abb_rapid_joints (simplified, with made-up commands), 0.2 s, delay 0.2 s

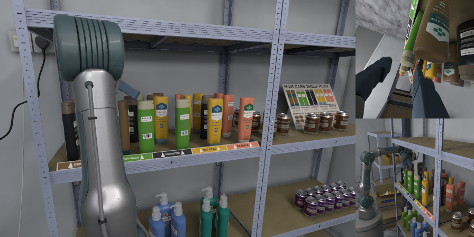R joints -15 3 87 -52 98 96, 472 -86 1257, 6 -80 -60, 100 8 -1, 53. Torso joints 43. Base. Camera -301 -26 1333, 93 -29 -22, -29 -96 1
MoveAbsJ [-14.6,3.5,87.2,-52.5,97.9,96.5], v10, fine, tool0;
g_MoveTo 52.9;
Set_torso [43.5];
Set_base [0.0,0.0,0.0];

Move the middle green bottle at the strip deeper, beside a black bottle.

MoveAbsJ [-7.6,2.2,90.2,-45.0,90.4,93.9], v150, fine, tool0;
